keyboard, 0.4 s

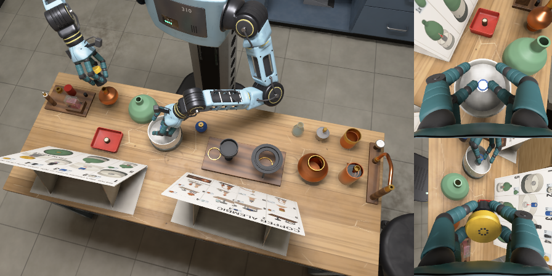R -428 954 636, 32 82 -48, -17 -44 -88, 17, tips 19 -16 130, 19 17 130, -19 17 130, -19 -16 131. L -240 1109 518, -67 74 -6, -8 0 100, 42, tips 19 29 131, 19 -29 131, -19 -16 130, -19 17 130. Base. Camera 1214, -5 92 39, 100 5 0

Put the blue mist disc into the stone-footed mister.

R> x15 index 0 0 1 L> f8
